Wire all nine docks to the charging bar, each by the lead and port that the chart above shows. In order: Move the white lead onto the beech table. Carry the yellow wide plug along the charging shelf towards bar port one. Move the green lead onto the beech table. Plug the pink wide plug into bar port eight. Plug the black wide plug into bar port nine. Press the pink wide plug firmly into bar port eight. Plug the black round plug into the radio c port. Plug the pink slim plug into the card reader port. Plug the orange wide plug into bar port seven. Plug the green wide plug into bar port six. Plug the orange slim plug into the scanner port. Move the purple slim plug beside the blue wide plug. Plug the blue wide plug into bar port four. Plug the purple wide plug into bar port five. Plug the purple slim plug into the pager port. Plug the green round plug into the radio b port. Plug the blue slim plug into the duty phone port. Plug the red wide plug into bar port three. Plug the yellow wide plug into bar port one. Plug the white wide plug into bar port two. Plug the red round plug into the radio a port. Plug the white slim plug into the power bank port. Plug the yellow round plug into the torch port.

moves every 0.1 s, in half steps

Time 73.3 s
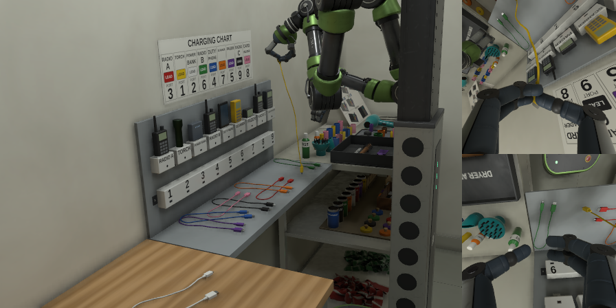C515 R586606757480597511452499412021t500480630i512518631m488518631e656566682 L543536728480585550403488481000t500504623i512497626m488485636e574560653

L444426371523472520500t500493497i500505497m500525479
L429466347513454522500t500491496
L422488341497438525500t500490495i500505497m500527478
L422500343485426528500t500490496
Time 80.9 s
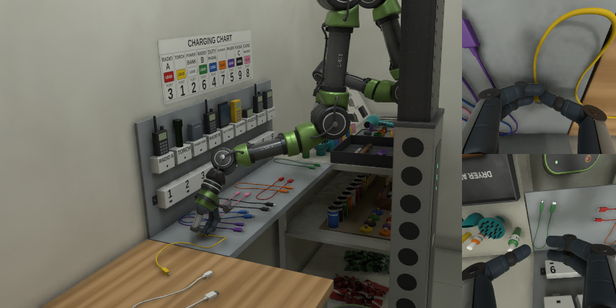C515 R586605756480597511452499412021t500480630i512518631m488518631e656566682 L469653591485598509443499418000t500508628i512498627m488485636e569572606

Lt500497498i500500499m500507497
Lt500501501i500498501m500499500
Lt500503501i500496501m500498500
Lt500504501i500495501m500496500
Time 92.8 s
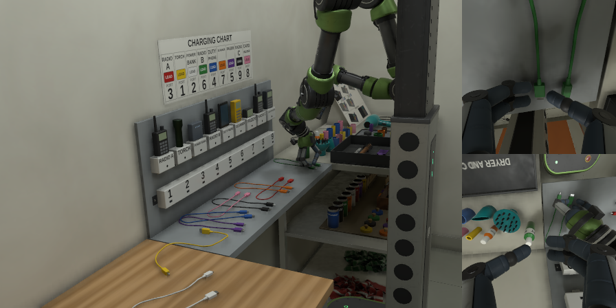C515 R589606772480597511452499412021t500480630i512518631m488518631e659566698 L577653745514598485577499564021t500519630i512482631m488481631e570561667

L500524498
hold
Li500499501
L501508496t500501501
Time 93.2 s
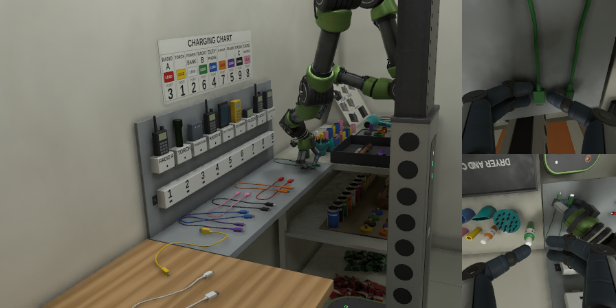C515 R589605772479597511452499412021t500480630i512518631m488518631e658566698 L577655746514598485577498564020t500519629i512483629m488481631e570560668

L501508496500500500500i500498502
hold
Lt500497501i500502502m500505499
Lt500496501i500503502
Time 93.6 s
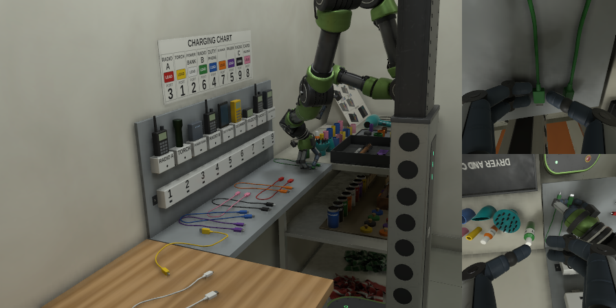C515 R589606772480597511452499412021t500480630i512518631m488518631e658566698 L577655746514598486576498564019t500518629i512482629m488482631e570560668

Lm500505500
L501508496t500496500i500503501m500505500
Lt500500501i500499501m500501500
Lt500494496i500504499m500505497
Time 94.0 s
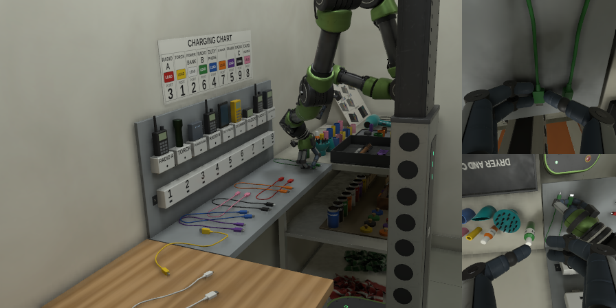C515 R589606772479597511452499412021t500480630i512518631m488518631e658566698 L577655746514598486576498565013t500515629i512484629m488486631e570560668

Lt500487491i500509496m500510494
Lt500483488i500513494m500514492
hold
Lt500487492i500513494
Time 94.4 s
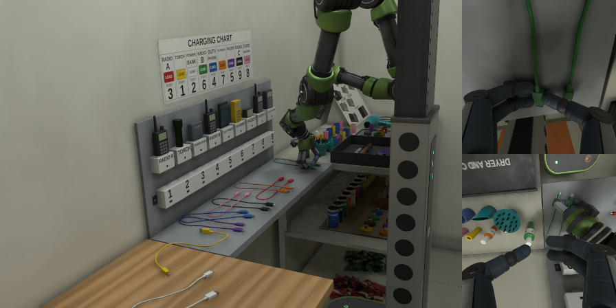C515 R589606772480597511452499412021t500480630i512518631m488518631e658566698 L577655746514598485576499565009t500512626i512484629m488487630e570560668

Lt500487493i500514494m500514492
hold
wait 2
L498494492502500500500
L496478489
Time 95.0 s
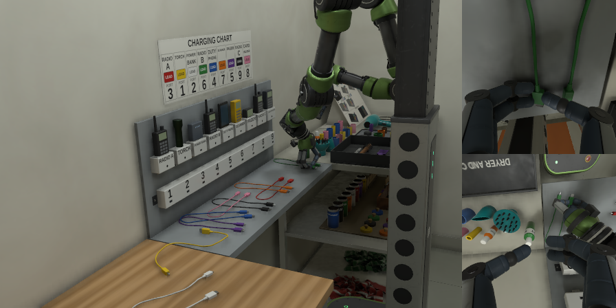C515 R589606772480597511452499412021t500480630i512518631m488518631e658567698 L576655746514598486576499564009t500512626i512485630m488487630e570560668

L487452478504500501500
L479422470506498501500t500489495i500513492
L467388458508498500500t500492497i500511493m500511493
L455360452510498500500t500491496i500512492m500513492
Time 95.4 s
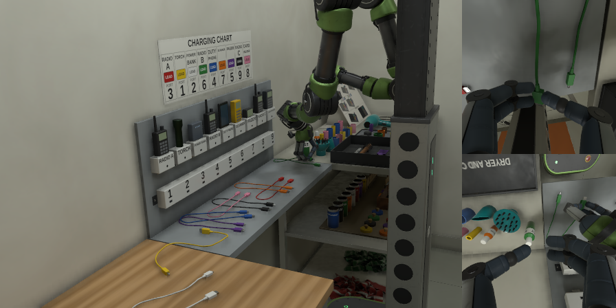C515 R589606772479597511452499412021t500480630i512518631m488518631e658567698 L572641741514599490576496565009t500512626i512485630m488486631e571566656

L448340456514498499500t500489494i500513491m500514491
L443332463516498499500t500488493i500514490m500515490
L445330473516496497500t500487494i500515490m500516490
L450326484515496495500
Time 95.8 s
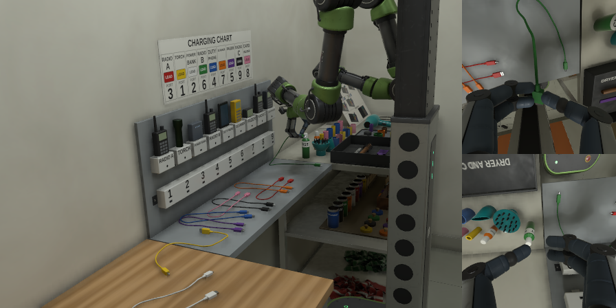C515 R589605772479597511452499412021t500480630i512518631m488518631e658566698 L563613736515599500575489566009t500512627i512485630m488486631e571570644

L458326494515496493500
L464322503517498492500
L472322512517498492500
L477320519517498492500
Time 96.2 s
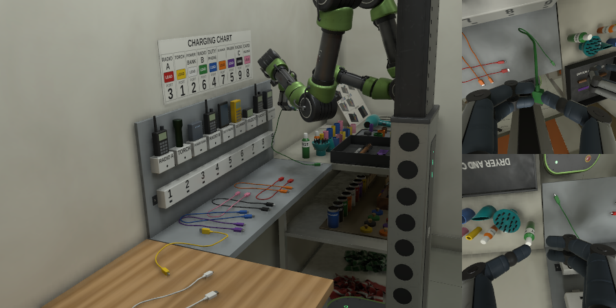C515 R589606772480597511452499412021t500480630i512518631m488518631e658566698 L558587737519598509573480565009t500511627i512485630m488486631e567568647

L485322524515496493500
L488322521514496491500t500488494i500516489m500517489
L486324513516496488500
L479328496518496486500
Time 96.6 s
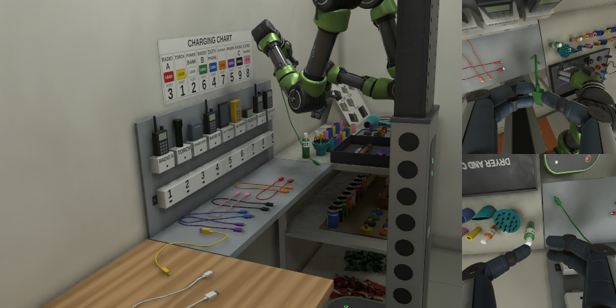C515 R589606772480597511452499412021t500480630i512518631m488518631e658566698 L554553741524595520569469565009t500512627i512485630m488487631e560563659

L462350455519492486500
L443380412519486484500
L428424372518476486500
L420460349516468487500
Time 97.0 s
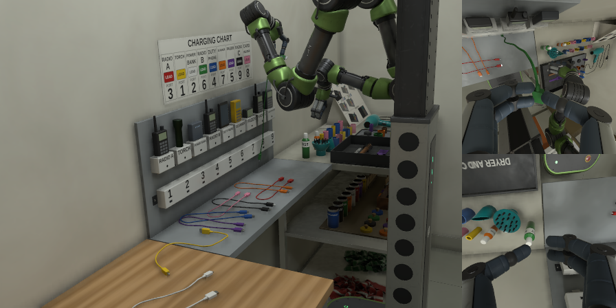C515 R589606772479597510452499412021t500480630i512518631m488518631e659566698 L545533727529590534560456567009t500512627i512485630m488487631e550560659

L417486337512458489500
L419498335509452492500
L419502335507448492500
L419506339504448491500t500488495i500516488m500517488
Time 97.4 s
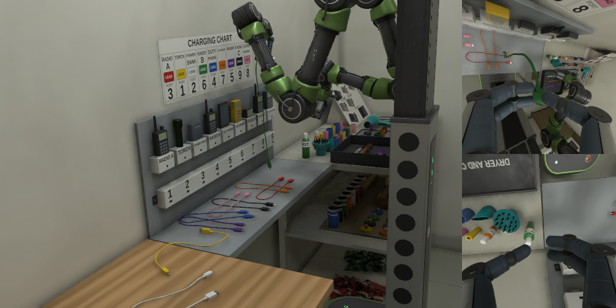C515 R589605771479597511452499412021t500480630i512518631m488518631e659566698 L532532703524586545540449576009t500512627i512485630m488487631e550566640

L419506339501450487500
L419508339501454485500
L419506337501454487500
L421506337502450489500
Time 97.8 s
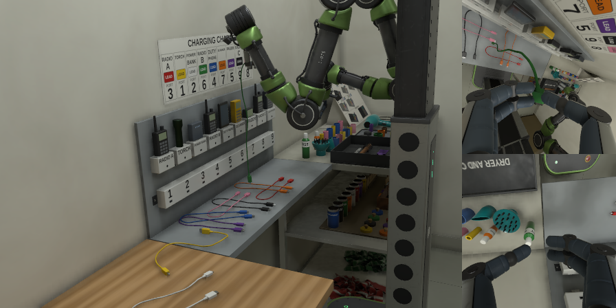C515 R589605772479597511452499412021t500480630i512518631m488518631e658566698 L517533676516583553514445582009t500512628i512485630m488487631e552569626

L428504333501444494500
L434504332500442498500
L442502330498438500500
L448502329496436503500
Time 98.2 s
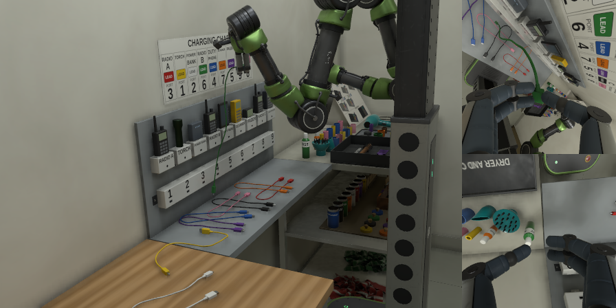C515 R589605771479597511452499412021t500480630i512518631m488518631e658566698 L504533644497582557481444580009t500512628i512485630m488487631e554569615

L458502327495436505500t500489495i500517487
L466502325491434506500
L476502325489434506500
L486502323487434507500
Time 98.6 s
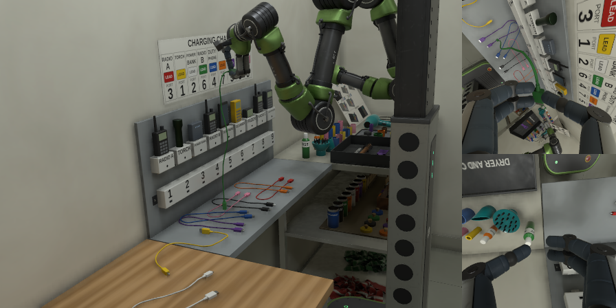C515 R589605771480597511452499412021t500480630i512518631m488518631e658566698 L497533615474584548453446570009t500512628i512486630m488487631e556568605

L498502323489438504500
L510502322490442500500
L524504323491446498500
L537504323493448495500
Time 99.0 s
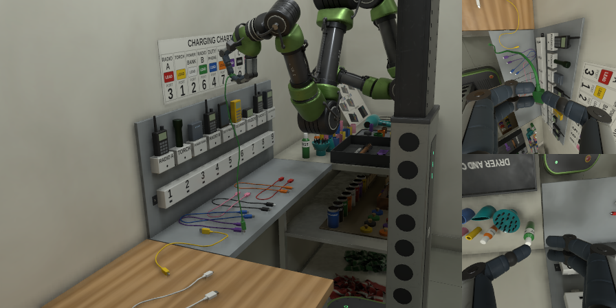C515 R589605771480597511452499412021t500480630i512518631m488518631e658566698 L498534584460586533433448553009t500512628i512486630m488487631e559567596

L550506326492452493500
L559510330494452491500
L568520337494454489500
L571532340491454488500
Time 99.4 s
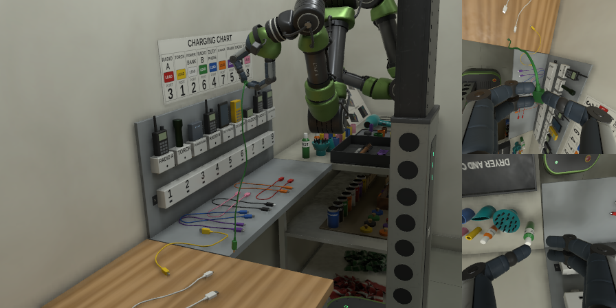C515 R589605771480597511452499412021t500480630i512518631m488518631e658566698 L508536555457588519418453534009t500512628i512486630m488487631e564565587

L563558350491462486500
L547586362490468480500t500489496i500517486m500517487
L522616379490482473500
L503638395492494469500
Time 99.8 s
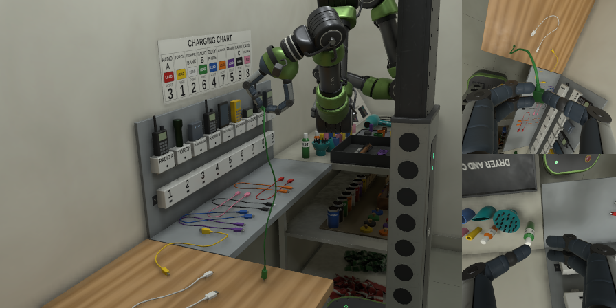C515 R589605771479597511452499412021t500480630i512518631m488518631e658566698 L515551532466594509409465522009t500512629i512486630m488487631e568564583

L487654409495506466500
L483662418499514465500
L482666424502518469500
L488666431503518473500
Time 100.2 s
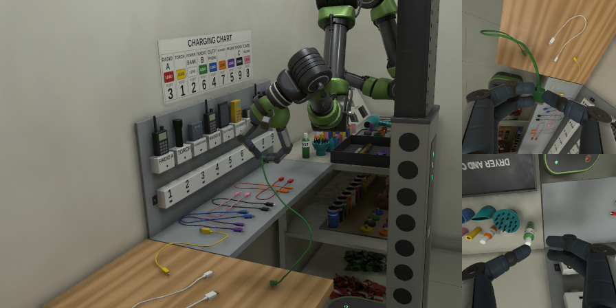C515 R589605771480597511452499412021t500480630i512518631m488518631e658566698 L512578517485598512406482529009t500513629i512486630m488487631e564562580

L498670441503518477500
L511674453504518479500
L526676470504522481500
L540676488502524481500
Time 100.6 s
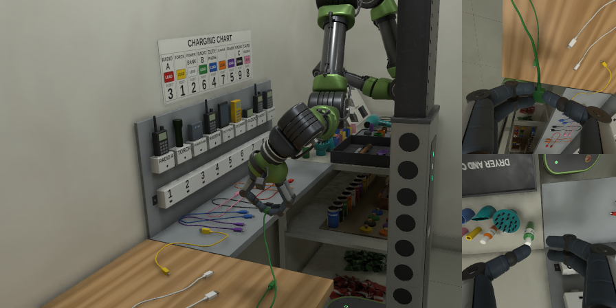C515 R589605771480597511452499412021t500480630i512518631m488518631e658566698 L514603509497599516408491537009t500513629i512486629m488487631e561558575

L553672507502526481500
L559668527500528480500
L560660541498528480500
L555650548494528483500
